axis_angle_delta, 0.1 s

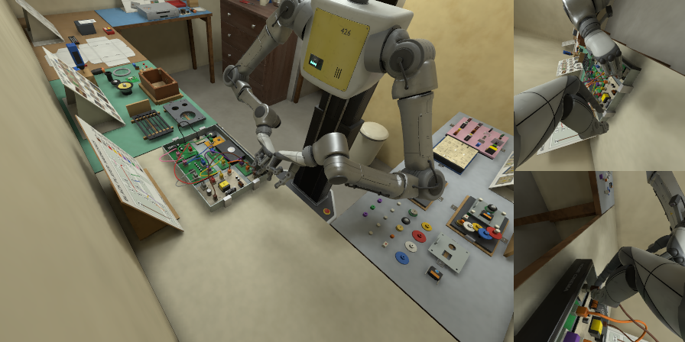R 447 25 49, 70 6 -71, -5 100 4, 1, tips 16 38 134, 17 60 135, 7 49 67, -11 47 60. L 487 159 144, 57 0 -82, 0 100 0, 11, tips 15 -31 135, 16 -70 136, 7 -47 80, -11 -44 71. Base. Camera 896 491 760, -47 -48 -74, -77 63 7

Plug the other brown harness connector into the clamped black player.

right position: 0.0 0.0 -0.4; gripper: 0.0; thumb: 0.0 2.0 -0.7; index: 0.4 -1.9 -0.8; middle: 0.0 0.0 0.0; ring: 0.0 0.0 0.0
left position: 0.0 0.0 0.0; gripper: 1.1; thumb: 0.0 0.0 0.0; index: 0.0 0.0 0.0; middle: -0.1 0.0 0.0; ring: 0.0 0.0 0.0
